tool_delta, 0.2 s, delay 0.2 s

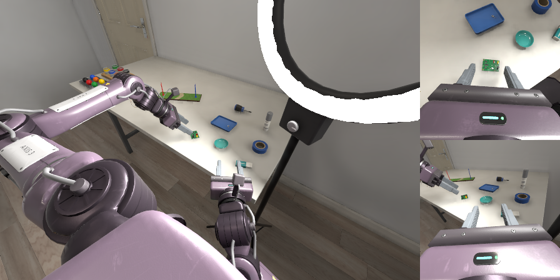R 62 430 333, 5 18 98, 100 0 -5, 51. L -98 457 562, 61 76 20, 32 0 -95, 66. Camera 1311, 0 69 72, 100 0 0

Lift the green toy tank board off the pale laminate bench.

R495495508496501501500 L500501500500500500500
